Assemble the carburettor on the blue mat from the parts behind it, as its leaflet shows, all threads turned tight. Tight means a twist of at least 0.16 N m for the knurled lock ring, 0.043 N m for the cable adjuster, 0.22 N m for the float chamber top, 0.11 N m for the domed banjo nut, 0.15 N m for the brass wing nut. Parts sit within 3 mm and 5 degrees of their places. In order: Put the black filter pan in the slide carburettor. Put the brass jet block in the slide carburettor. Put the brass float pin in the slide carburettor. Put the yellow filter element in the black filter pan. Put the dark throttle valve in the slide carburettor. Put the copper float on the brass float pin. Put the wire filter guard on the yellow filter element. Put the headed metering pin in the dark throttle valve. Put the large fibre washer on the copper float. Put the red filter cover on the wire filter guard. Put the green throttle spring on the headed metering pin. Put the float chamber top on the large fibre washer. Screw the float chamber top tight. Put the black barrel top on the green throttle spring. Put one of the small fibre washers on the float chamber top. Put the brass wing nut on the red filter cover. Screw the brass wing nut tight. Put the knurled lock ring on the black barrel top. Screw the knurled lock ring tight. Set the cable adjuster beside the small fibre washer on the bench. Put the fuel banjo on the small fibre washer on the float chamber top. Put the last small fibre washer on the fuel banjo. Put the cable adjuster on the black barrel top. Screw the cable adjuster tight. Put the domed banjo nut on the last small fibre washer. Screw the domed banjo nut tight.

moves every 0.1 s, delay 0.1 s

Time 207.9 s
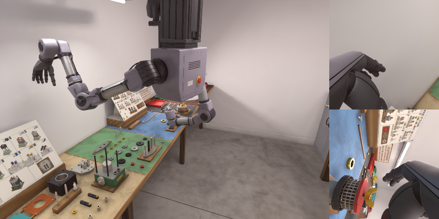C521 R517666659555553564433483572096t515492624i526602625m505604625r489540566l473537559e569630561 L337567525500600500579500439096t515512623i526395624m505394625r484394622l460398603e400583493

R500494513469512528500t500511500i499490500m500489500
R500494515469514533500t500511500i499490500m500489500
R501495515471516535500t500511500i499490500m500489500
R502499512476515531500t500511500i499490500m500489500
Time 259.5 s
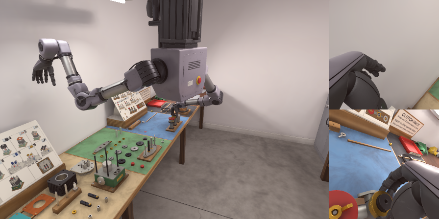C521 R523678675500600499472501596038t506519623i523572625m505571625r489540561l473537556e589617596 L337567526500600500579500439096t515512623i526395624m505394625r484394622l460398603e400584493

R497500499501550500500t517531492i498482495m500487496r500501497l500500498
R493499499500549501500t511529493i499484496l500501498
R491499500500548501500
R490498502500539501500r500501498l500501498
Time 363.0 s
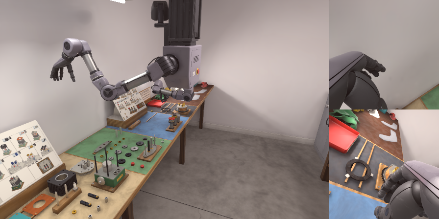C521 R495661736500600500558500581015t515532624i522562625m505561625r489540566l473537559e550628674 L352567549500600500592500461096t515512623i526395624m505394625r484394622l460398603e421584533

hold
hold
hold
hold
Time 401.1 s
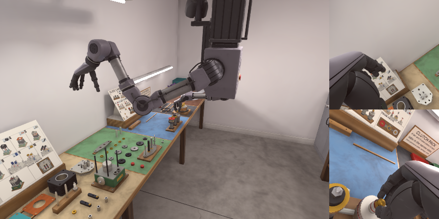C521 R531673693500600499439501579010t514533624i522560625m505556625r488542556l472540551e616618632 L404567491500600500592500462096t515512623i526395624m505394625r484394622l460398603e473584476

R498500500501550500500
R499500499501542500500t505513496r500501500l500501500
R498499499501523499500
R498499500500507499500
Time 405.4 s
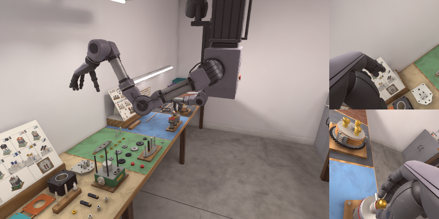C521 R530673693500600500582500557018t511528623i522562625m505561625r488543556l472540551e571622625 L404567491500600500592500462096t515512623i526395624m505394625r484394622l460398603e473583476

R500492500t501501501i500499500m500501501r500499502l500499502
R500486500t502502501i500501500m500501501r500499505l501498505
R500487500t503502500m500501500r500499505l501498506
R500490501m500501500r500499505l500498505
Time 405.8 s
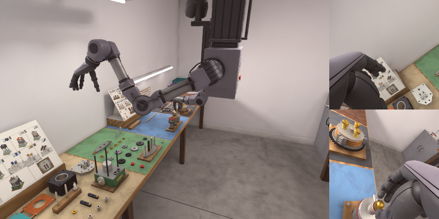C521 R530669693500600500582500557018t513529624i522562625m505562625r488542559l473539555e572622625 L404567491500600500592500462096t515512623i526395624m505394625r484394622l460398603e473583476

R501487503500496500500t502501500i500501500r500499505l500499503
R503483506500492500500r500498504l500500502
R507481512500488500500r500499503
R508481518500486500500l500500501
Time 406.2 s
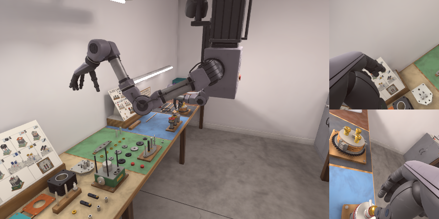C521 R531663695500600500578500563017t515531624i522563625m505563625r489540565l473538559e576622628 L404567491500600500592500462096t515512623i526395624m505394625r484394622l460398603e473583476

R508485517500487500500
R506491513500489500500
R503496507
R501498503500498500500
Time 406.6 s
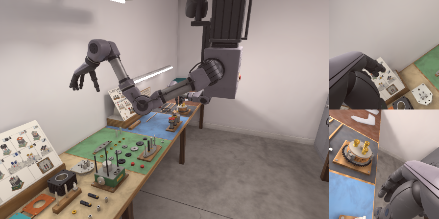C521 R534657701500600500565500576017t515531624i522563625m505563625r489540566l473538559e582621632 L404567491500600500592500462096t515512623i526395624m505394625r484394622l460398603e473583476

hold
hold
hold
hold
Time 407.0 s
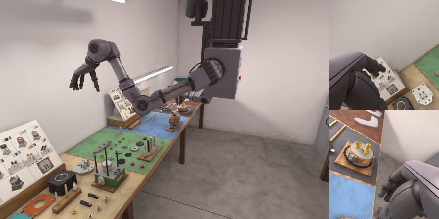C521 R534657702500600500565500576017t515531624i522563625m505563625r489540566l473538559e582621632 L404567491500600500592500462096t515512623i526395624m505394625r484394622l460398603e473583476

hold
hold
hold
hold
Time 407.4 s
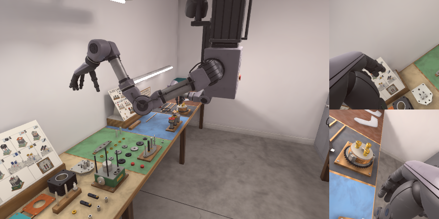C521 R534657702500600500565500576017t515531624i522563625m505563625r489540566l473538559e582621632 L404567491500600500592500462096t515512623i526395624m505394625r484394622l460398603e473583476

hold
hold
hold
hold
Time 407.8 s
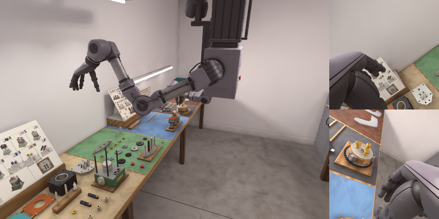C521 R534657702500600500565500576017t515531624i522563625m505563625r489540566l473538559e582621632 L404567491500600500592500462096t515512623i526395624m505394625r484394622l460398603e473583476

done
